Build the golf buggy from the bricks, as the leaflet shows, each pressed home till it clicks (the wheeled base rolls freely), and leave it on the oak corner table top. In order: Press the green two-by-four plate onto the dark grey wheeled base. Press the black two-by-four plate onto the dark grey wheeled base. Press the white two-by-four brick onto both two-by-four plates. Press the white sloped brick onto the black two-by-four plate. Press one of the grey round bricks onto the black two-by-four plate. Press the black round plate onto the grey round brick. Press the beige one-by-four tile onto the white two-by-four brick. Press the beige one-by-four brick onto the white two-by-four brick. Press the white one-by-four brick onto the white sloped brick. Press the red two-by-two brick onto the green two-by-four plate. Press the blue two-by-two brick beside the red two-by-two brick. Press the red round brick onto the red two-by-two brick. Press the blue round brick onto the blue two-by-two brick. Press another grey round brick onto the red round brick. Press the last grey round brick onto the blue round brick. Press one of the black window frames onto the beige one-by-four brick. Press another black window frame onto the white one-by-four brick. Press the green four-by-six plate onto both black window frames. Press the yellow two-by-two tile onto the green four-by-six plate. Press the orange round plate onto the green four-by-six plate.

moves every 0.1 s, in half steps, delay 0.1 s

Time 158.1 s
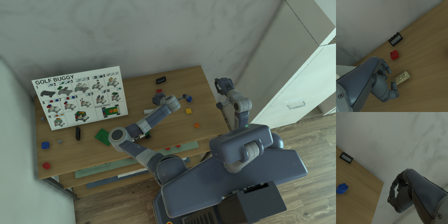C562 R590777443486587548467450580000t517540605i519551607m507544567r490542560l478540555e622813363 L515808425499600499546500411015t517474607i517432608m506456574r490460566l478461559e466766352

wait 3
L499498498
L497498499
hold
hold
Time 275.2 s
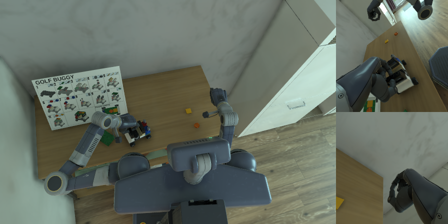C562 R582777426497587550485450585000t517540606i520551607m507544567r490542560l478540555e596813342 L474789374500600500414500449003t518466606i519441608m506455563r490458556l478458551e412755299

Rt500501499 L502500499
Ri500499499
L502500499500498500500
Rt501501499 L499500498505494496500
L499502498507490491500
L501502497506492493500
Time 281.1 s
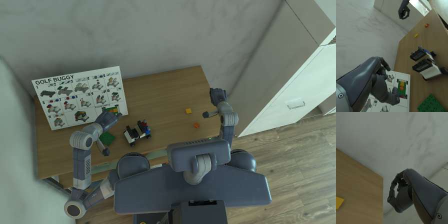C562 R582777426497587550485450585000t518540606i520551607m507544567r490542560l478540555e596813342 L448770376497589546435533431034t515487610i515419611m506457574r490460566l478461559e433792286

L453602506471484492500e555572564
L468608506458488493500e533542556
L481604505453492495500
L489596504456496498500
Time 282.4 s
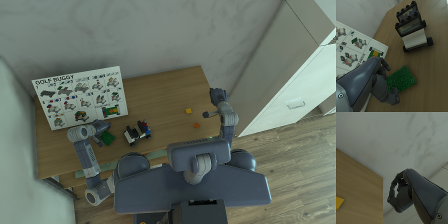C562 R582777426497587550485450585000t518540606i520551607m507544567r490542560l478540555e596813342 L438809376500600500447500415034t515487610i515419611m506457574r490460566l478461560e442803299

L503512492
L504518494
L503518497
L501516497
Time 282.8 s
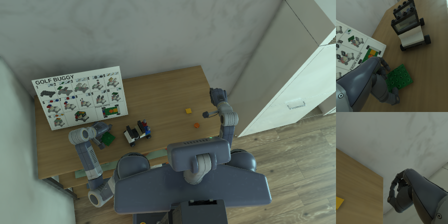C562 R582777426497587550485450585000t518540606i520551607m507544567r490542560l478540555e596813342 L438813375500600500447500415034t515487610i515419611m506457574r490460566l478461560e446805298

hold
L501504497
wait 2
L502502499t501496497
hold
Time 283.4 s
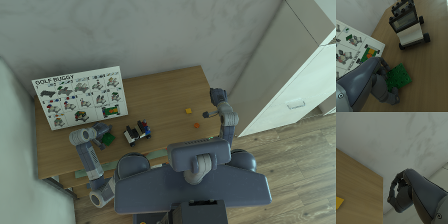C562 R582777426497586550485450585000t518540606i520551607m507544567r490542560l478540555e596813342 L438814375500600500447500415033t515486609i515419611m506457574r490460566l478461560e446806298

Lt501496497
Lt500500501i501503500
L501498497500498500500t500498500i501507499m500500498r500500499l501500499
Rt500502499 Lt499495500i501510498m500500497r500500497l501500497
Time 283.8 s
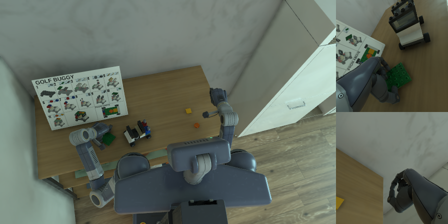C562 R582777426497587550485450585000t518540606i520551607m507544567r490542560l478540555e596813342 L438814375500600500447500415032t516484608i515418611m506457574r490460566l478461559e447806298

Lt500493499m500500497
Lm500500497r500500497
Rt500502500 Lm500500497r500500497l501499497
Lm500500497
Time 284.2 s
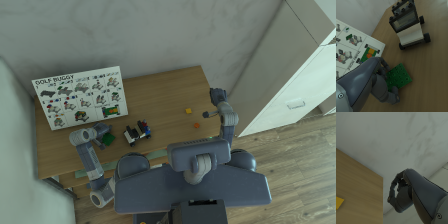C562 R582777426497587550485450585000t517540605i520551607m507544567r490542560l478540555e596813342 L438814375500600500448500415032t516485608i515419611m506457570r490460562l479461557e447806297

Lm500500497r500500497
Lt500496499i501504499m500500499r500500499
Lt500500499i500501500m500500502r500500501l500501502
Lt500501501i500499501
hold
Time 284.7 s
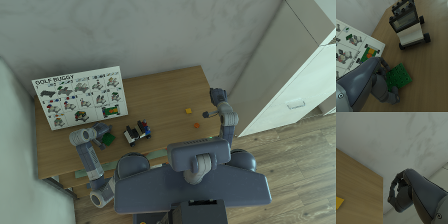C562 R582777426497587550485450585000t517540606i520551607m507544567r490542560l478540555e596813342 L438814375500600500448500415032t516485608i515419611m506457568r490460560l479460555e447806297

hold
hold
L501500497500498500500
L501500497500496500500i500501499
hold
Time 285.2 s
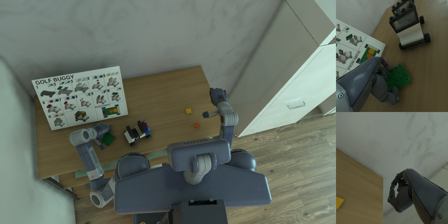C562 R582777426497587550485450585000t517540606i520551607m507544567r490542560l478540555e596813342 L438814375500600500448500414033t516486609i515418612m506457570r490460561l479461556e447806297

hold
Lt501496497i501505496m500500505r500500505l500500503
hold
Lt500500499i500501500
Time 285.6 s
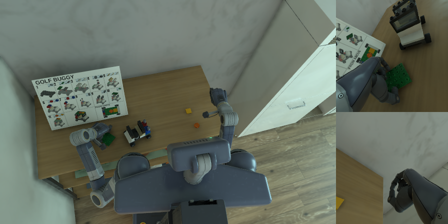C562 R582777426497587550485450585000t517540606i520551607m507544567r490542560l478540555e596813342 L438814375500600500449500414031t516485608i515420609m506457572r490460564l479461558e447806297

Rt501501499 Lt500497499i501503499m500499500r499500500
Lt500495499i501506498m500500497r500500497l500499498
Lt500493498i501507497l501500497
Rt500501499 Lm500500497r500500497l501499497
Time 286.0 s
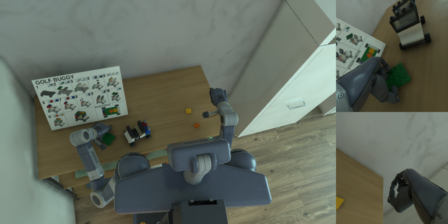C562 R582777426497587550485450585000t517540606i520551607m507544567r490542560l478540555e596813342 L438814375500600500449500414029t516483607i516422609m506456573r490460565l479461559e447806297

Lm500500497r500500497l501499498
Lm500500497r500500497l501500498
Lm500500497r500500497l500500498
hold
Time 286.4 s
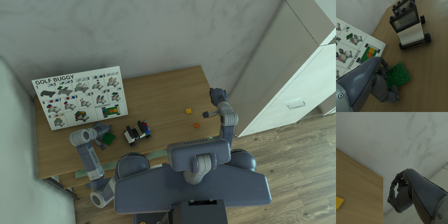C562 R582777426497587550485450585000t517540605i520551607m507544567r490542560l478540555e596813342 L438814375500600500449500414029t516482607i516421608m506456568r490460560l479460555e447806297

Lm500500497r500499497l500500498
hold
L502494499m500500497r500499498l500499498
L502486499
L502472499m500499498r499499499
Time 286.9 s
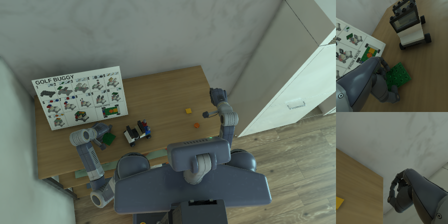C562 R582777426497587550485450585000t517540605i520551607m507544567r490542560l478540555e596813342 L438813375500600500449500414029t516482607i516421608m506456565r490459558l479460552e446806298

L504456499e468480502
L510436498500494500500m500499499r500499499l500499499e457472506
L519414499500484500500e451466517
L537402502500472500500e450462526
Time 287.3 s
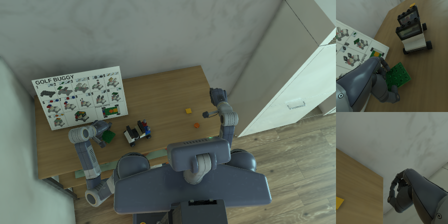C562 R582777426497587550485450585000t517540605i520551607m507544567r490542560l478540555e596813342 L440801375500600500452500412029t516482607i516421608m506455563r490458557l478459551e438800300

L557400503500460500500e446452532
L573412506500452500500e434434530
L587434507500444500500e436424549
L591454507499440498500e446426581
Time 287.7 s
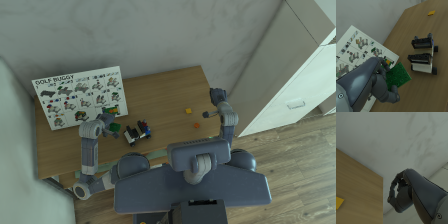C562 R582777426497586550485450585000t517540605i520551607m507544567r490542560l478540555e596813342 L453781376499600499483499402029t516482607i516421608m506455563r490458556l478458551e424786308

L589474508501442497500e466426610
L587490507501444497500e477410623
Rt501502500 L581504504501446497500e484380618
L573518506499448498500e499358612
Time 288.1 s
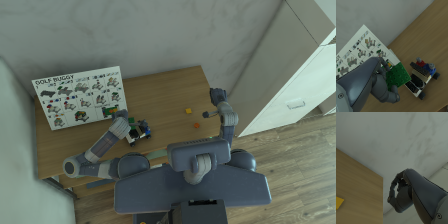C562 R582777426497587550485450585000t517540605i520551607m507544567r490542560l478540555e596813342 L472777378500600500526500403029t516482607i516421608m506455563r490458556l478458551e418764334

L555528504500460500500e510380586
Rt500502499 L533534502502476499500e516432547
L514526499501488497500e509474518
L505510496
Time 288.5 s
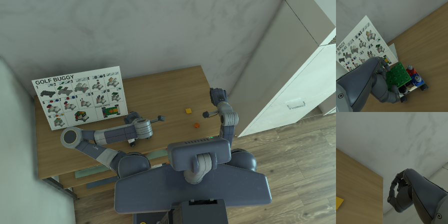C562 R582777426497587550485450585000t517540606i520551607m507544567r490542560l478540555e596813342 L483783379499600500549500413029t516482607i516421608m506455563r490458556l478458551e420747347

hold
hold
L499502498499504498500e494494485
L497506499499508498500e485492474
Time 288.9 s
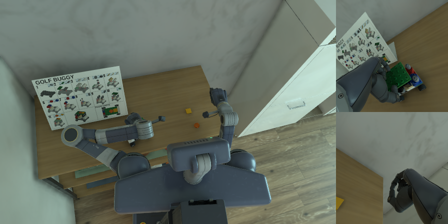C562 R582777426497586550485450585000t517540606i520551607m507544567r490542560l478540555e596813342 L483784379500600500550500413029t516482607i516421608m506455563r490458556l478458551e420746345

Le488488481
L499504498e494482490
L501504497e496480495
L501504497e496486495
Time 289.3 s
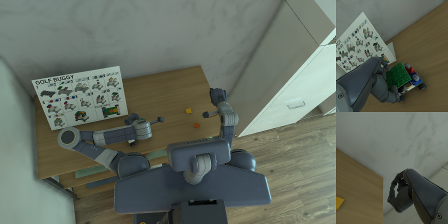C562 R582777426497587550485450585000t517540606i520551607m507544567r490542560l478540555e596813341 L482785379501600499547499412029t516482607i516421608m506455563r490458556l478458551e418744343

Rt500501499 Le499494498
hold
hold
hold
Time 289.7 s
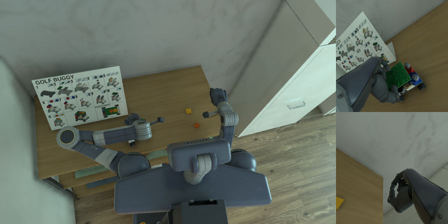C562 R582777426497586550485450585000t517540605i520551607m507544567r490542560l478540555e596813341 L482786379501600500547499412029t516482607i516421608m506455563r490458556l478458551e418742342

L502508499497500499500e497494497
L500514500e494486491
L499518498495500498500e496488491
L499522498e495494493
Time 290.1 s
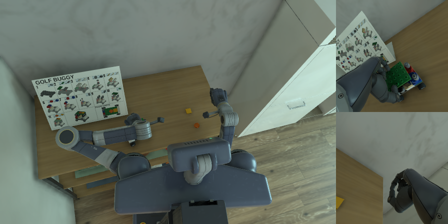C562 R582777426497586550486450585000t517540605i520551607m507544567r490542560l478540555e596813342 L483786379501600499547499412030t517482606i516420607m506455563r490458556l478458551e418740341

L499526496e499502498
L499530496e497508499
L497536497
L497540497
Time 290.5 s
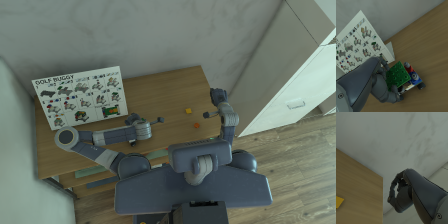C562 R582777426496586550486450585000t517540605i520551607m507544567r490542560l478540555e596813341 L483787379502600499547498412029t517482606i516420605m506455563r490458556l478458551e417738340

hold
L494540496
L494540496498500501500
L494538496501500504500
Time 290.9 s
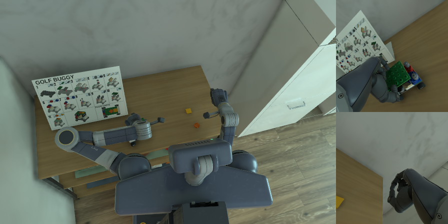C562 R582777425496586550486450585000t517540605i520551607m507544567r490542560l478540555e596813341 L483787379502600500547499412029t516481606i516419605m506455563r490458556l478458551e417738340

L495528498e502494506
L495518498e503484501
L495510498e501480497
L497506499e501478497
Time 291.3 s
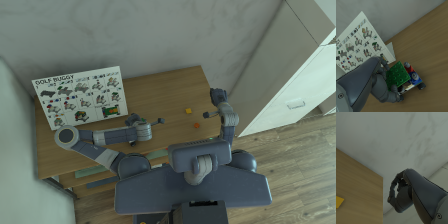C562 R582777426497587550486450585000t517540605i520551607m507544567r490542560l478540555e596813342 L483787379501600501547500412029t516482606i516420606m506455563r490458556l478458551e418734341

L497502499
L499500496
hold
hold
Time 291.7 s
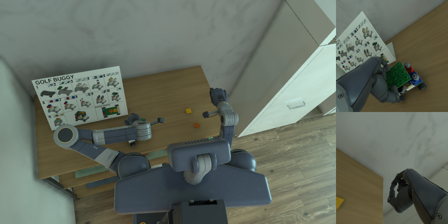C562 R582777426497587550485450585000t517540605i520551607m507544567r490542560l478540555e596813342 L482787379501600500547500412029t516482607i516421607m506455563r490458556l478458551e418732340

hold
hold
L501496497
L501492497498500501500
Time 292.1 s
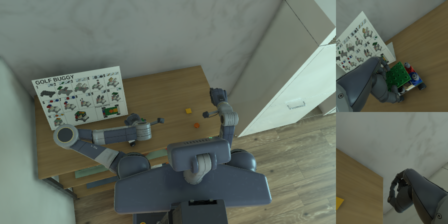C562 R582777426497587550485450585000t517540605i520551607m507544567r490542560l478540555e596813342 L482786378501600500547500412029t516482607i516421608m506455563r490458556l478458551e418732340

L502494499496500506500
L504496500495500509500e514500529
L504500500496502506500
Le506488504
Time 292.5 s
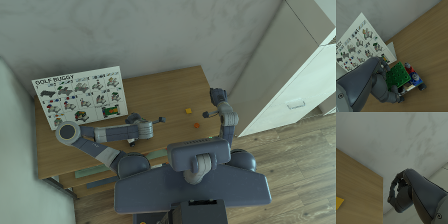C562 R582777426497587550485450585000t517540605i520551607m507544567r490542560l478540555e596813342 L483786379496600497546499411029t516482607i516421608m506455563r490458556l478458551e420732344

L501504497
L500506496
Rt501502500
hold
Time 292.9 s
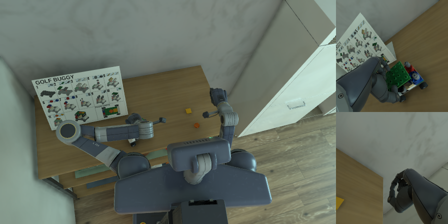C562 R582777426497586550485450585000t517540605i520551607m507544567r490542560l478540555e596813341 L483786378496600498546500411029t517482607i516421608m506455563r490458556l478458551e420730344

hold
Rt500502499
hold
L500498500
L500494500e503512503
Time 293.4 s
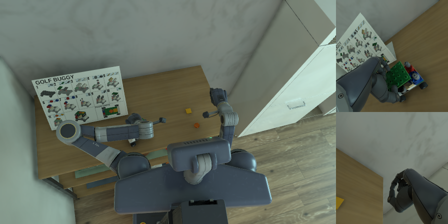C562 R582777426497587550485450585000t517540606i520551607m507544567r490542560l478540555e596813341 L483786379496600498546500411029t517482607i516421608m506455563r490458556l478458551e420730344

L502492499498500505500e507510517
L504494499495500509500e517494526
L504498499497500508500
L503502497
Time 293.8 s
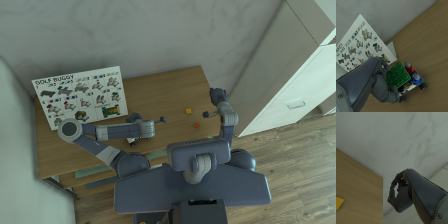C562 R582777426497587550485450585000t517540606i520551607m507544567r490542560l478540555e596813342 L483785379492600495546499411029t517482607i516421608m506455563r490458556l478458551e422730348

L501504497
L501504497
L501502497
Rt501501499
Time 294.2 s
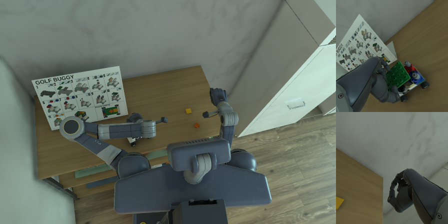C562 R582777426497586550485450585000t517540606i520551607m507544567r490542560l478540555e596813342 L483786379491600495546500411029t517482607i516421608m506455563r490458556l478458551e422730348

hold
L500502500
hold
hold
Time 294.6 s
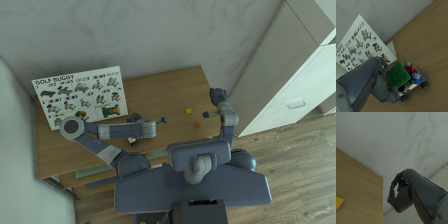C562 R582777426497586550485450585000t518540605i520551607m507544567r490542560l478540555e596813342 L483786379491600496546500411029t517482607i516421608m506455563r490458556l478458551e422730348

L499508498497500499500e499496496
L499512498495500498500e500490494
L497518499495500498500
L498522501495500498500
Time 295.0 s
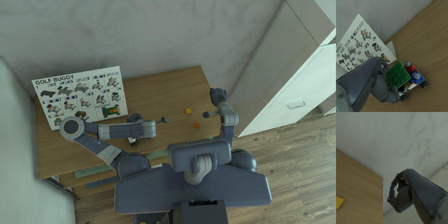C562 R582777426497586550486450585000t518540605i520551607m507544567r490542560l478540555e596813342 L483787379492600495546499411029t517483607i516422607m506455563r490458556l478458551e422729348

L497526499
L497532499
L495538498
L495542498
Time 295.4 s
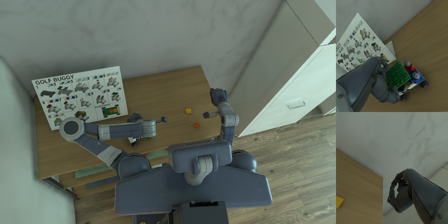C562 R582777426496586550486450585000t518540605i520551607m507544567r490542560l478540555e596813341 L484787379493600494546498411029t517482606i516421605m506455563r490458556l478458551e422730347

L493542498
L495504504497500499500
hold
hold
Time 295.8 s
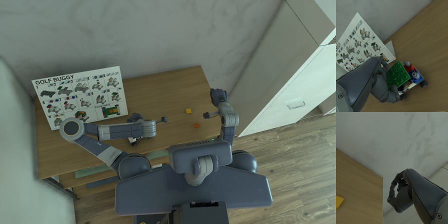C562 R582777426497586550486450585000t518540605i520551607m507544567r490542560l478540555e596813341 L484787379493600494546498411029t517482607i516421606m506455563r490458556l478458551e422730347

R501498497 L499508498
L499508498500500500500
hold
L497504499
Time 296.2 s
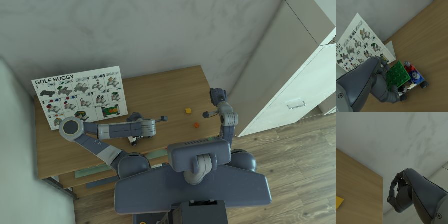C562 R582777426497586550486450585000t518540605i520551607m507544567r490542560l478540555e596813342 L484786379493600495546498411029t517483607i516421606m506455563r490458556l478458551e422730347

L499504498
L499502498
L500500496
hold
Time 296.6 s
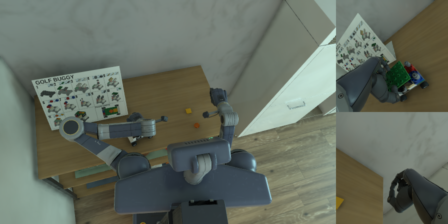C562 R582777426497587550485450585000t518540605i520551607m507544567r490542560l478540555e596813342 L483786379493600494546498411029t517483607i516421607m506455563r490458556l478458551e422730347

hold
hold
hold
R480500488500488500500 Lr499499500l500500501
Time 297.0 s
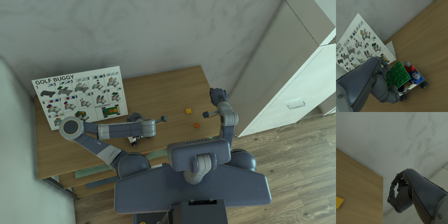C562 R582777426497586550485450585000t518540605i520551607m507544567r490542560l478540555e596813342 L483786379493600494546498411029t517482607i516421607m506455563r490458556l478458551e422729347

R460500479501472502500 Lt499498500i500504501m500501504r500501502l501502502
R438502469501458502500 L501498497t499502501i500500502m500501508r500501505l501503505
R421504462501448502500 Lt499504502i500499503m500500508r500502509l501502507
R408508459501442502500 L501496497i499498503m500500506l500501506
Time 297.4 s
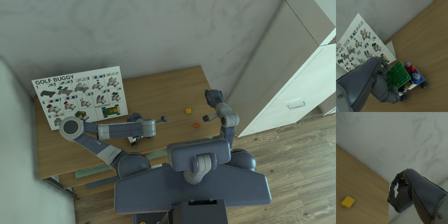C562 R570778421484586548465450579000t518540605i520551607m507544567r490542560l478540555e596814340 L483786379493600494546498411029t517483608i516422608m506456569r490459560l479461554e422729347

R403510455499438503500 L502492499500500500500t498504500m500500504e497512503
R401514455499438503500 L503490501502500499500t499502500i500497502
R400516458500440504500 L506492504503498497500t499500500i500499500
R399520456500442504500 L511494506504496494500t500499500i500500499e507498506
